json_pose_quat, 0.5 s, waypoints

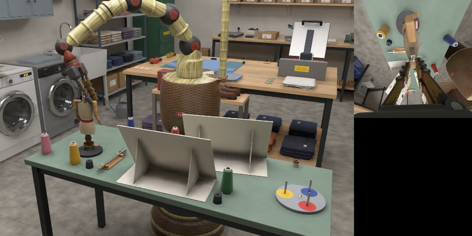R 550 -362 306, -6 43 -90, -100 4 8, 19. Base. Camera 1934 559 805, -89 -30 -35, -32 95 1
{"arm": {"position": [0.550, -0.362, 0.306], "rotation": [0.127, -0.669, 0.710, 0.179], "gripper": 0.019}, "base": [0.000, 0.000, 0.000]}

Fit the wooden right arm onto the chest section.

{"arm": {"position": [0.552, -0.363, 0.303], "rotation": [0.127, -0.690, 0.689, 0.183], "gripper": 0.009}}
